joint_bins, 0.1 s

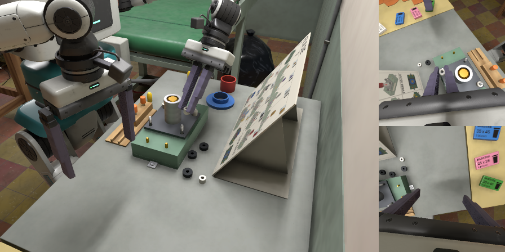R joints 114 51 -98 94 -74 100 -128, 469 -282 187, 0 0 -100, -15 -99 0, 128. L joints 101 33 -99 90 -55 60 -46, 485 -1 139, -5 -60 -80, -100 9 0, 16. Torso joints 328. Base. Camera 836 -555 577, -42 68 -61, 84 54 2

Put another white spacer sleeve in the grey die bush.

128 128 128 128 128 128 128 255 126 125 127 127 126 126 127 1 128 128 128 128
